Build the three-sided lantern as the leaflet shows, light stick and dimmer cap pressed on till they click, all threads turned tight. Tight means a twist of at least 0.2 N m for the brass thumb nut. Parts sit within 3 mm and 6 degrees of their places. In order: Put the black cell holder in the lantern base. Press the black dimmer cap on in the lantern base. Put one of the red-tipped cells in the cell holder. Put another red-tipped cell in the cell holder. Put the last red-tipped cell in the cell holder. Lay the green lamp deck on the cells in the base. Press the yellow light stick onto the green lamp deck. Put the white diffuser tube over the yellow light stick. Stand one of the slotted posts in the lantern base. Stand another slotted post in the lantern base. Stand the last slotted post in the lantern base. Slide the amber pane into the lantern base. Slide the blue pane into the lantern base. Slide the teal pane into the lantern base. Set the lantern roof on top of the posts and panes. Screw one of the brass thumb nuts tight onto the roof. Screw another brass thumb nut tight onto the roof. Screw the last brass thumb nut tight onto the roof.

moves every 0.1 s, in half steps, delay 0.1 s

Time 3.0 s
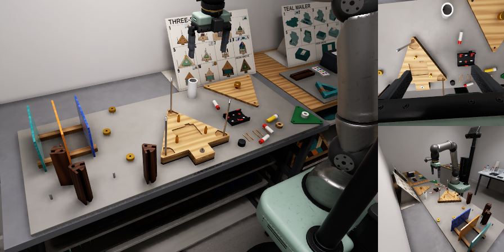C539 R521598467500600500588500548110e592536411

hold
B500503500
B500512500
B500524500
B500535500
B500545500
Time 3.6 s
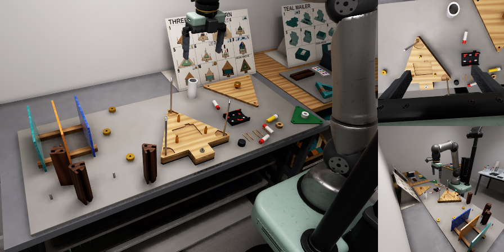C539 R511598461500600500588500548110e584536406

B500553500
B500559500
B500562500
B500564500
B500563500
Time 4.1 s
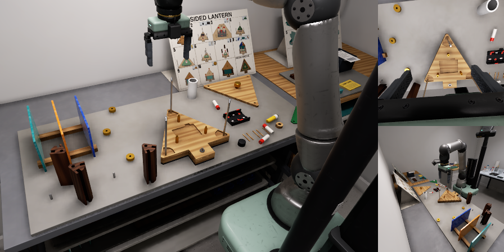C539 R481598445500600500588500548110e555536391

B500560500
B500554500
B500548500
B500539500
B500529500
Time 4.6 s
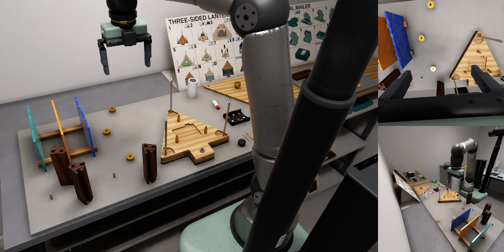C539 R458598432500600500588500548110e530536377

B500517500
hold
hold
hold
hold
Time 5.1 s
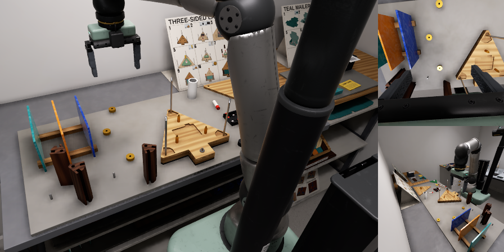C539 R456598431500600500588500548110e527536375

hold
R502502501500498500466
R518508506500492500500
R536516514500484500500
R559526522500476500500
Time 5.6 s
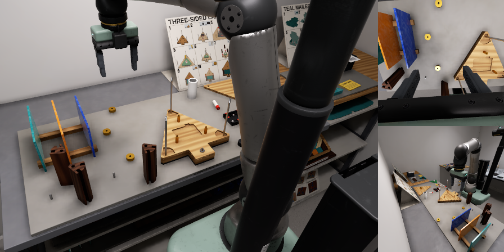C539 R460600433500600500584500554076e529536374

R575534527500468500500
R584538530500464500500
R586538532500462500500
R588540531500462500500
R588540531500462500500
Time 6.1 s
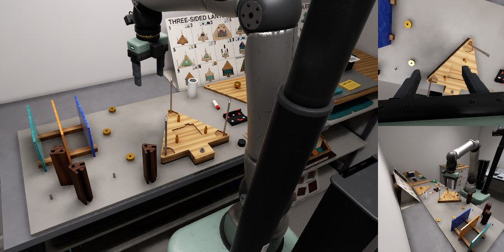C539 R485612442500600500559500581076e537533371

R589540533500462500500
R589540533502462500500
R588540531502462500500
R586540532500462498500
R586540532500462498500
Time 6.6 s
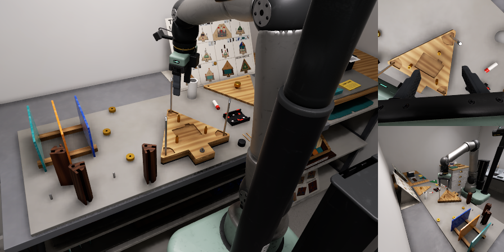C539 R509623451500600500526500597076e542533372

R586540530500462500500
R588542531500462500500
R586544532502462500500
R584546532502462500500
R584546530500462500500
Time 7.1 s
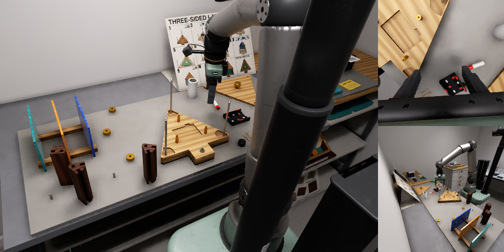C539 R531634458500600500493500600076e546534379

R584548530500462498500
R582552529502462500500
R573554527502464500500
R564556523500468500500
R543548516500474500500
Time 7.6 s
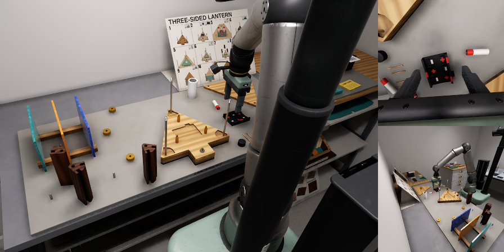C539 R552648466499600500459500591076e551539391

R523538509502482500500
R507520502
R502506500500498498500
hold
hold
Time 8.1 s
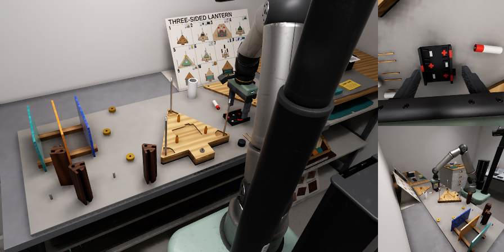C539 R555654467500600500452500588076e552541395

R492490494
R485482489
R485494489
R492512492
R497512495
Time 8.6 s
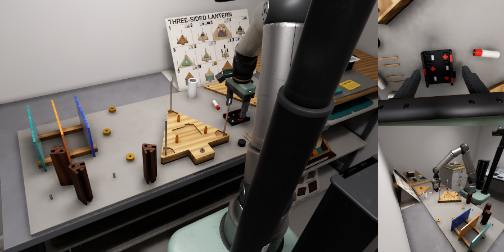C539 R552653465500600500452500588076e551540393

R498504499
hold
hold
hold
hold
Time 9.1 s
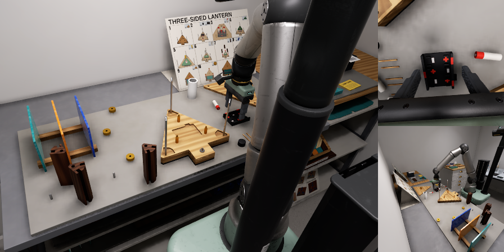C539 R552653465500600500452500588076e551540393

R502500501
hold
hold
hold
R508508500
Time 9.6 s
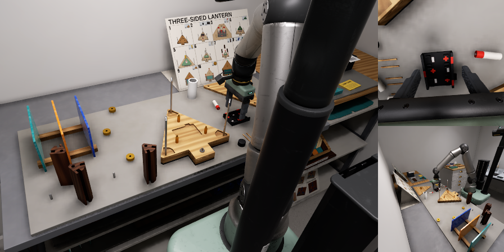C539 R553653465500600500452500588076e551540393

R516516498
R514520499
R506518500
R502514501
R502508500
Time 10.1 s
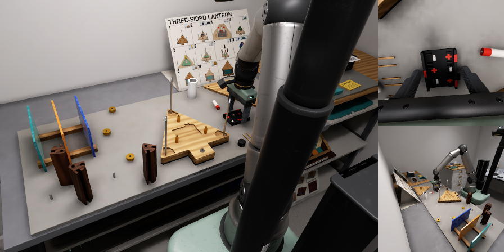C539 R555658465500600500452500588076e552541396

R500504498
hold
hold
R500500500500500502481
hold
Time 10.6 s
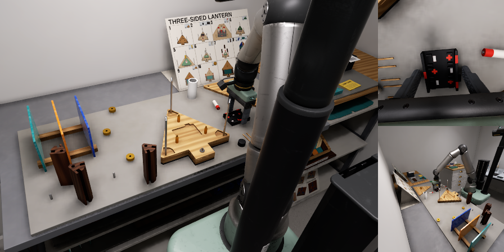C539 R555658465500600500452500588064e552541396

hold
hold
hold
R500500502500500500494
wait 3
R500482498
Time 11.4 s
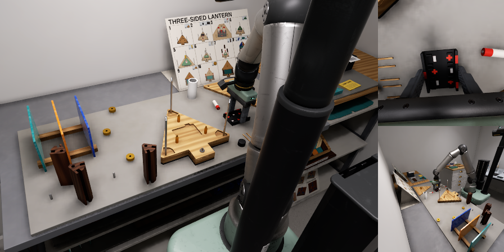C539 R555658465499600500452500588061e552541396

R495458495
R483436488
R470428479
R453430469
R438438458
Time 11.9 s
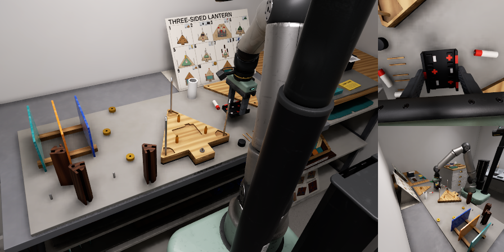C539 R548642460499600500452499588061e551536383

R428450452
R423460449500500500500
R421470448
R420478446
R420488446
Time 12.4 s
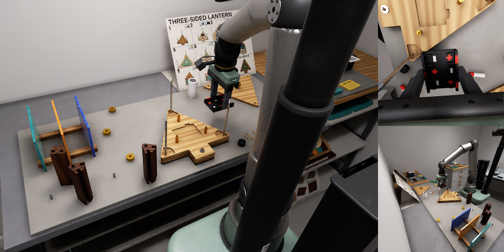C539 R530632448500600501452499588061e548532368

R418498446
R423520449
R433542457
R458564471
R480572486
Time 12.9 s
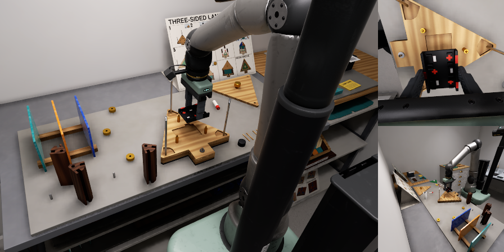C539 R509640434500600500452500588061e545532367

R493560498
R498540500
R500520498
hold
R500500500
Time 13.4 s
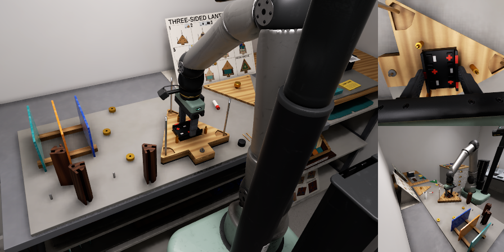C539 R508650433500600500452500588061e542533373

hold
hold
R500502500
R500506500
R500508500
R500508500
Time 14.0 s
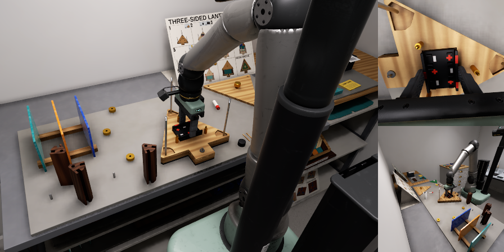C539 R508651433500600500452500588061e542533373

R500510500
R500510500
hold
R500502500
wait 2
R500502500500500500510
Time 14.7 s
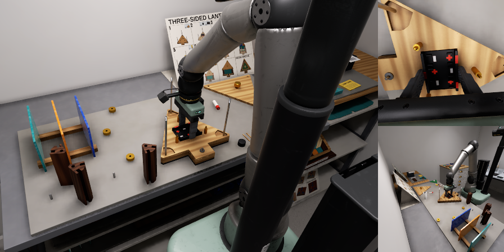C539 R508652433500600500452500588061e542533375

R500502500500500500509
hold
hold
R500490500
R500472500
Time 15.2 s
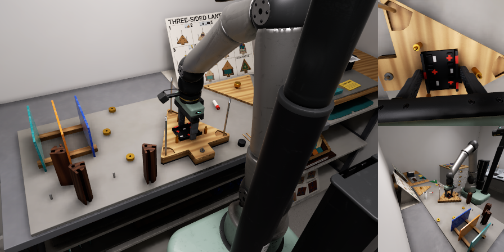C539 R508651433500600500452500588070e542533374

R510452499500502502500
R526434498499502504500
R542424496497504505500
R554424495497504503500
R565428494497504503470
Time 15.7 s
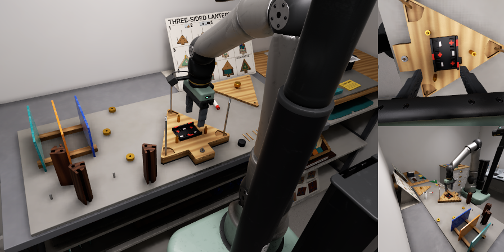C539 R517634432497600499454499589070e548530360

R571430495497504505500
R575432494497504505500
R577438493497504505500
R581452494497504505500
R587476493497504503500
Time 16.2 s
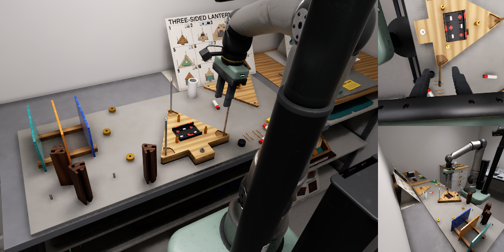C539 R540616431491600497458499591040e552530347

R583512494497504503500
R566552494497504505500
R544582495497504505500
R528594497497504503500
R516594500499504502500
